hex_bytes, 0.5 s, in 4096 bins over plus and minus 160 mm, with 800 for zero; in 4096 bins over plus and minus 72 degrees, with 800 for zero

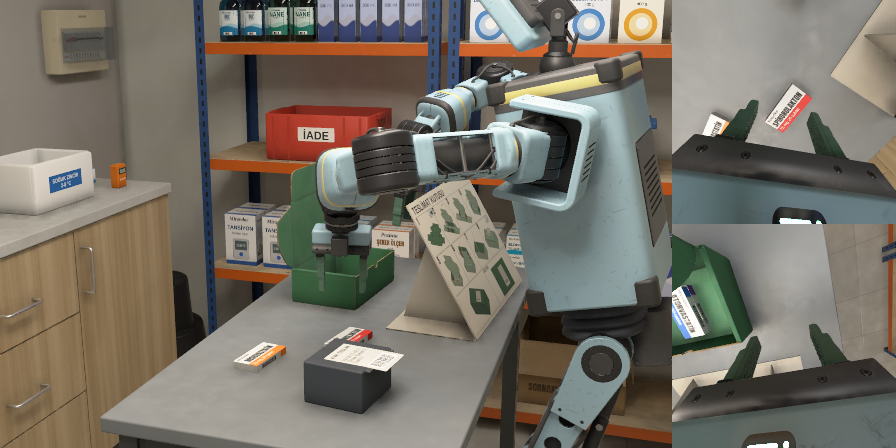R 161 504 2100, -13 99 5, 41 0 91, 68. L 8 529 1637, 0 100 8, 99 1 -13, 69. Base. Camera 641, 0 24 97, 100 1 0

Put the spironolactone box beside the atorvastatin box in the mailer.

80080080080080080060B6758B49977CC7E5A3D5F0800800800
